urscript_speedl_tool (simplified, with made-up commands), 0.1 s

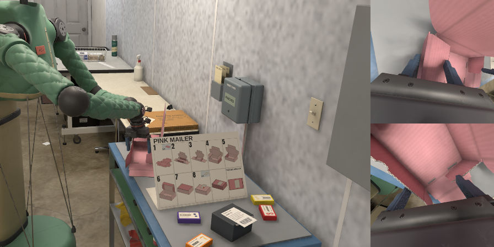R -188 814 1912, 9 100 -3, 93 -10 -36, 110. L -155 819 2114, 55 78 -28, 4 -36 -93, 58. Base. Camera 893, 2 33 95, 100 -6 0

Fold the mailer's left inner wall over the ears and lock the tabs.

right: speedl(in_tool([-0.003, -0.003, 0.012, 0.00, 0.00, 0.00]), a=5)
right: rq_move(1)
left: speedl(in_tool([-0.002, -0.001, -0.003, -0.03, 0.04, 0.00]), a=5)
left: rq_move(154)
set_base([0.000, 0.000, 0.00])
